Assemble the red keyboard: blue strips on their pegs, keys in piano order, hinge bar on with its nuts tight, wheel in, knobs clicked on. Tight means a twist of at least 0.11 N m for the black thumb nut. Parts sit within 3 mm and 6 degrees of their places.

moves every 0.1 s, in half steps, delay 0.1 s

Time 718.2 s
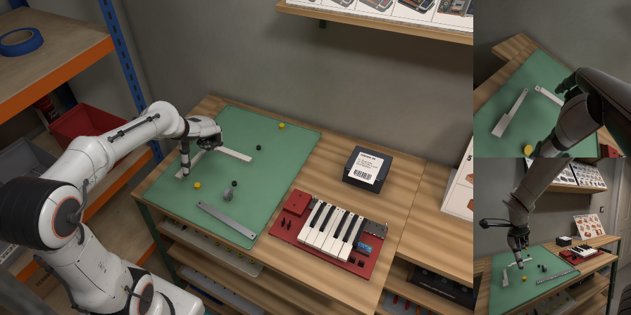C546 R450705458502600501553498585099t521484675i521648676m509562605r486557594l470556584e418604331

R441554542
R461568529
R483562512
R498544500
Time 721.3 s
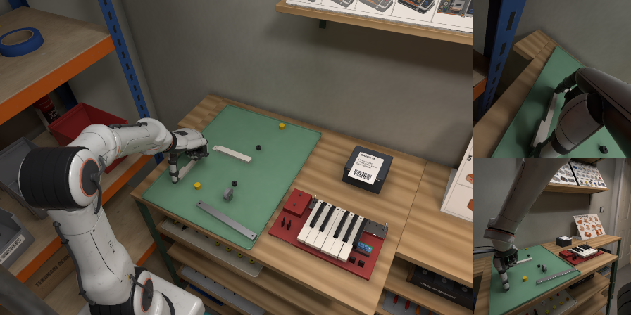C546 R440725465501600502553497585099t521485675i522648676m509562605r486557594l470556584e420604346

hold
Ri500499500
hold
R500500498498500500500t500509502i499490503
Rt500508502i499489503
Rt500511503i500486504m500500497r500501497l501500497
Rt500511503i500487503m500500495r500500496l501501496
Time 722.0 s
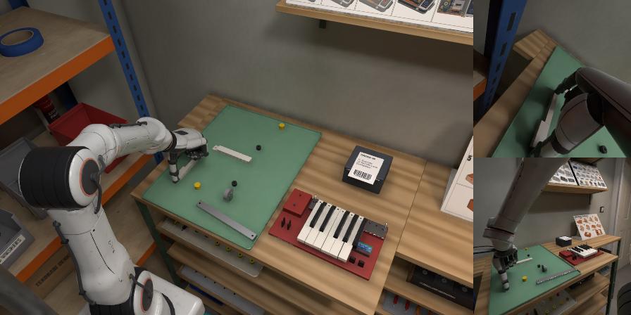C546 R440725465502600502553498585094t521488676i521644677m509562605r486557593l470556584e420604346

Rr500500496
Rt500511502m500500495r500500496l501501496
Rm500500496r500500496
Rm500500496r500500496l501501497
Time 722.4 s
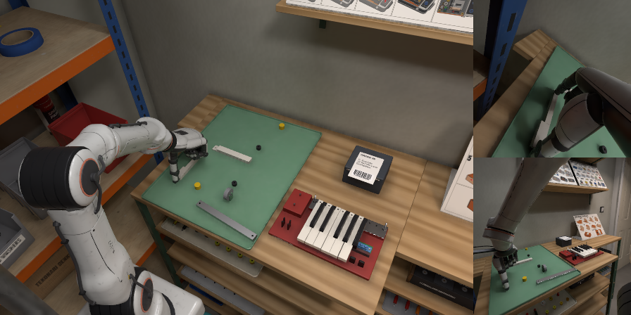C546 R440724465502600502553498585093t521488676i521643677m509562597r486557587l470557578e420604346

Rm500500496r500501496l500501497
R502496498m500500496r500501496l500501497
R500476498m500500496r499501496l500501497
R503452496i501489502m500500496r499501496l500501497
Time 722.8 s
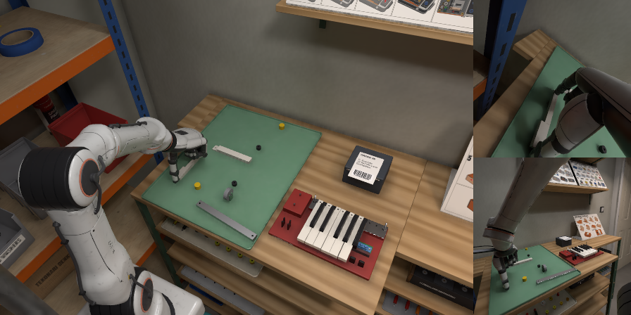C546 R440723465501600501553498585093t521488676i521643677m509562593r486558583l470558575e420604345

R515428488
R531420478m500502498r500502498l500501498
R554432461
R574454446
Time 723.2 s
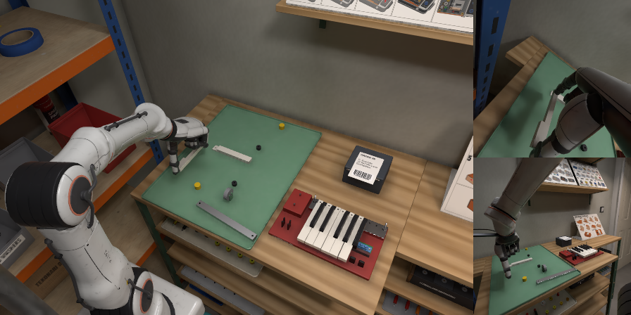C546 R447707460501600502553498585094t521488676i522643677m509563590r486560580l469560572e419604333

R583474441m500501499r499502499
R585486439
R587494439
R587498437
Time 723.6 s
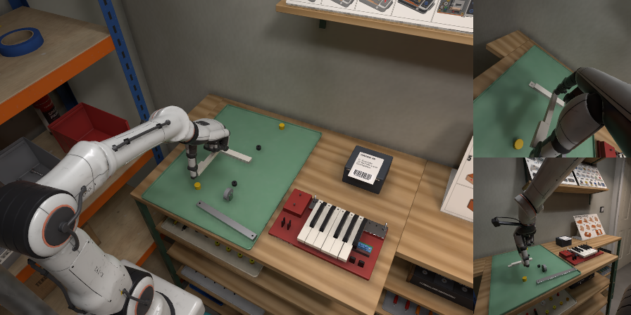C546 R465704447500600502553498585094t521488676i522643677m509564589r485561579l469560572e415604325

R589500436
R589500436
R587500439498502498500
R587500437
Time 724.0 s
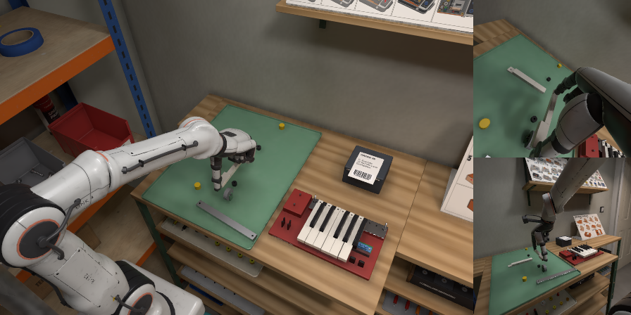C546 R484704433500600502553498585094t521488676i522643677m509564589r485561579l469560572e411605325

R587500437
R587500437
R587500439
R585500439
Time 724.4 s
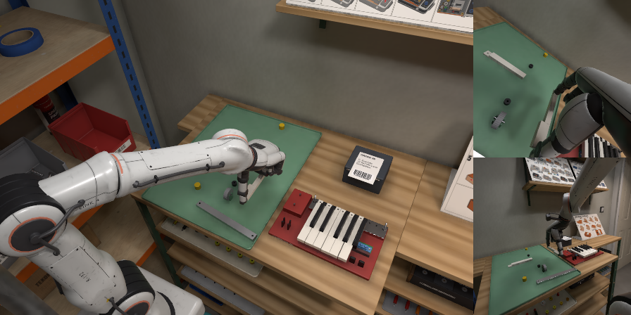C546 R503704420500600502554498584094t521488676i522643677m509564589r485561579l469560572e412604330

R587500437
R587500439
R587502439
R583502439
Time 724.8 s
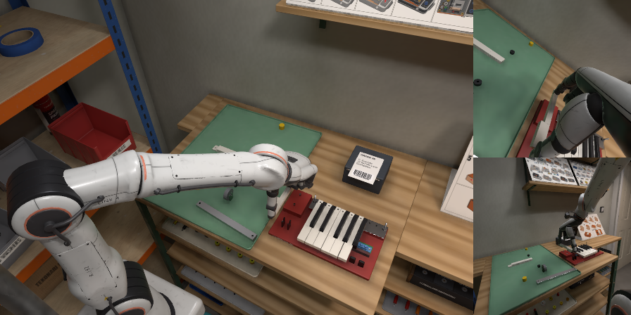C546 R523704406500600502553498584094t521488676i522643677m509564589r485561579l469560572e420604336

R585500439
R585498439
R583500439
R583500439
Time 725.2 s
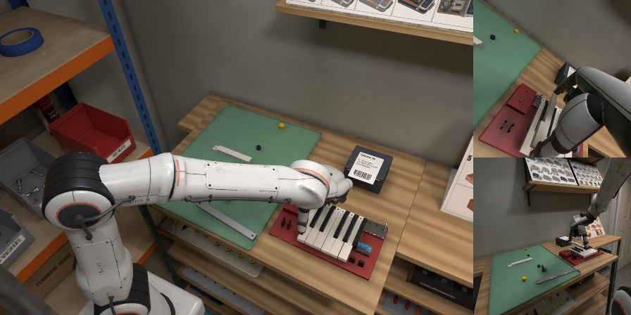C546 R542704393500600502553499585094t521488676i522643677m509564589r485561579l469560572e433605338

R583502439t501511502i499489502
R583506439
R580516444
R566524451
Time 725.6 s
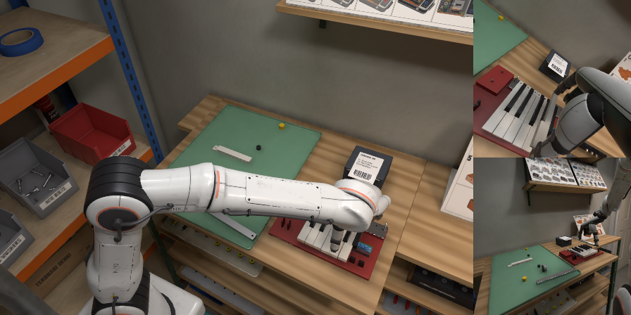C546 R562707378499600501553499585094t522488676i520643677m509564589r485561579l469560572e449609338

R540528469
R516528486
R502516498
hold
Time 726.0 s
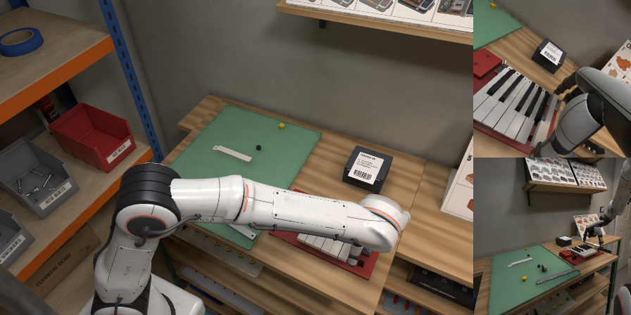C546 R566712375500600501554499584094t522488676i520643677m509564589r485561579l469560572e456612337

hold
hold
hold
R498500500
R496498502
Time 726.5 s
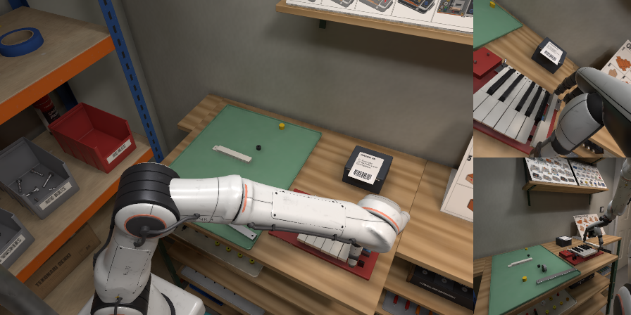C546 R566712375500600501554499584094t522488676i520643677m509564589r485561579l469560572e455611337

R494498503t499511503i501489503
hold
hold
hold
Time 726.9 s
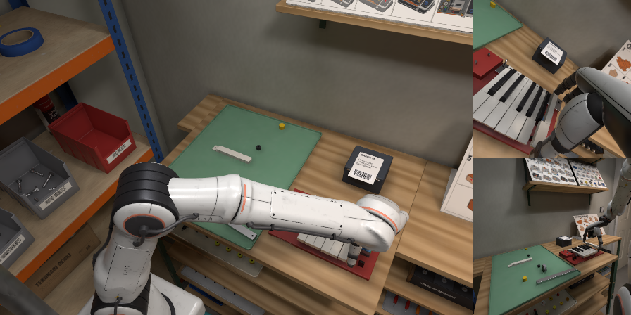C546 R566712375500600501554499584094t521488676i521643677m509564589r485561579l469560572e455611337

hold
R500500502
R502502504
R502506504502500498500
R500508502
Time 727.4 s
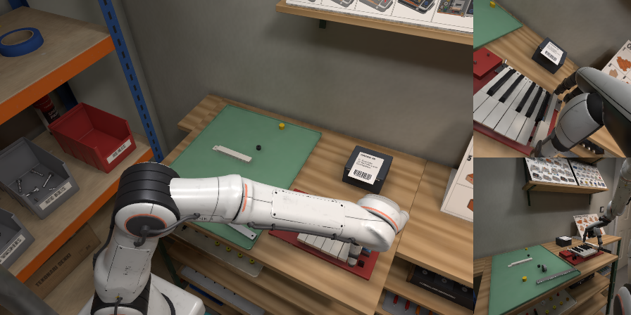C546 R566712376501600502554498584094t521489676i521643677m509564589r485561579l469560572e456612338

R498510500
R498508502500498500500
R496508502
R496508501
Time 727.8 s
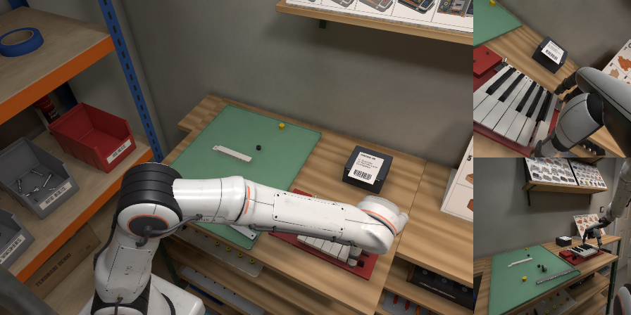C546 R566715376501600502553498585094t521489676i521643677m509564589r485561579l469560572e457612338

R496508499
R498508498500502500500
R498506500
R498504500
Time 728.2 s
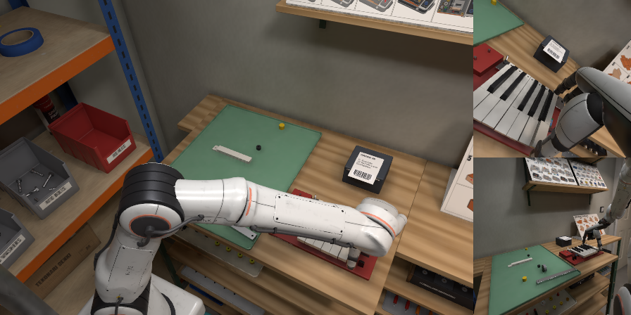C546 R566717376501600502554498584094t521489676i521643677m509564589r485561579l469560572e457612338

R498504500
R498508500
R498508500
R498504500
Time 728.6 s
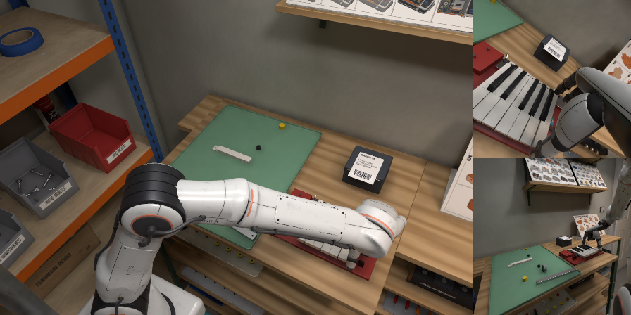C546 R566718376501600502554498584094t521489676i521643677m509564589r485561579l469560572e458613338

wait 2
Rt500508502i500492502
R498496500t500503501i500497501
R498494500t500499500i500501500
Rt500499500i500501500
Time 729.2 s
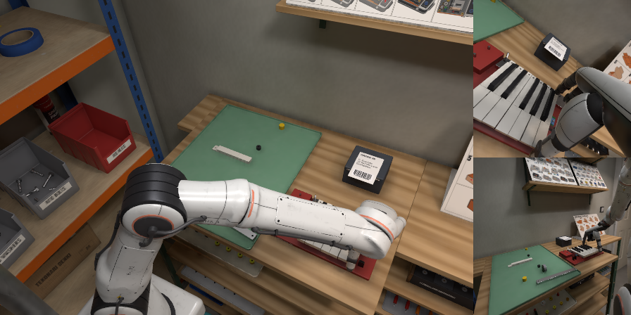C546 R566719376501600502554498584095t521488676i521644677m509564589r485561579l469560572e458612338

Rt500499500i500502500
Rt500498499i500502499
Rt500497499i500504499m500499503r500499502l500499502
Rm500499508
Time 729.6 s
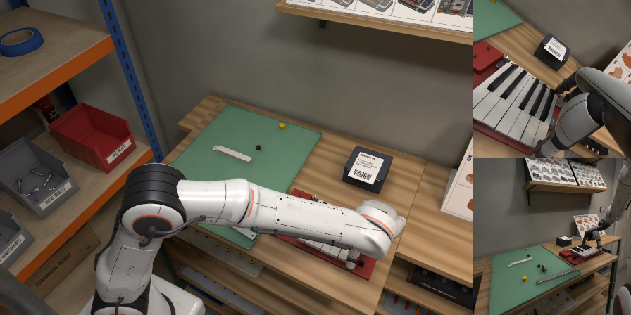C546 R566718376501600502554498584097t521486676i521644678m509564589r485561579l469560572e458612338

Rm500499508r500497508l501497507
Rt500501500i500503499m500500509r500498505l502496506
Ri500501500m500499508r501496506l501498507
Rm500499507r500499507l501499506
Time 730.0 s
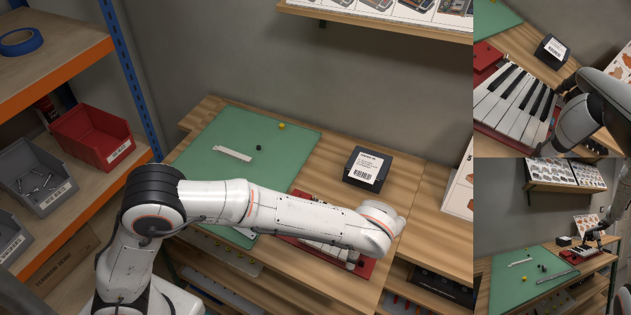C546 R566718376501600502554498584099t521485675i521648676m509563601r486558587l470555580e458612338

Rl500501504
R498496500m500500502r500501505l501500503
R498476500m500500501
R494454503r500500501
